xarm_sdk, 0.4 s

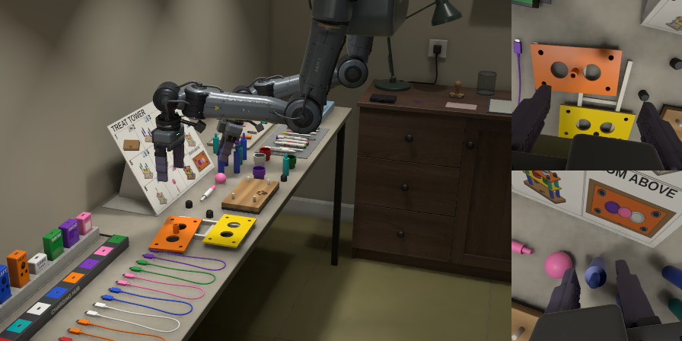R 476 -84 76, 29 17 -94, 50 -87 0, 40. L 460 341 187, 0 0 -100, 0 -100 0, 94. Base. Camera -352 2002 926, 30 -88 -37, -95 -32 0
right.set_servo_cartesian([476.2, -84.2, 75.9, 180.0, -19.4, 30.1])
right.set_gripper_position(365)
left.set_servo_cartesian([460.2, 341.4, 187.1, -180.0, 0.0, 0.0])
left.set_gripper_position(850)
base.move(0.0, 0.0, 0.0)

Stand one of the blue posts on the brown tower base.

right.set_servo_cartesian([481.4, -80.9, 58.8, 180.0, -19.5, 30.1])
left.set_servo_cartesian([460.1, 341.4, 187.1, -180.0, 0.0, 0.0])
base.move(-0.1, -0.3, 0.0)
